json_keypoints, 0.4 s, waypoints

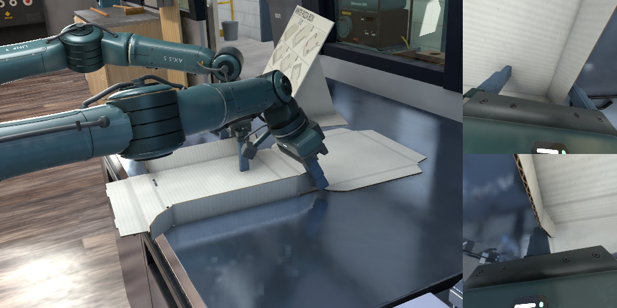R 698 -89 926, 42 -11 -90, 7 99 -9, 0. L 621 140 918, 2 5 -100, 6 100 5, 109. Camera 241 -775 1339, 35 85 -39, 91 -40 -7
{"right": {"points": [647.0, -75.1, 1033.6, 696.8, -98.8, 926.5, 698.3, -79.0, 924.7]}, "left": {"points": [618.7, 133.4, 1037.5, 624.7, 204.0, 921.1, 616.6, 75.3, 914.3]}}

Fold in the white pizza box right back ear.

{"right": {"points": [637.7, -36.9, 1037.6, 670.4, -54.1, 922.9, 671.9, -32.7, 922.2]}, "left": {"points": [618.5, 129.5, 1021.3, 623.8, 204.0, 907.0, 615.6, 74.7, 896.3]}}
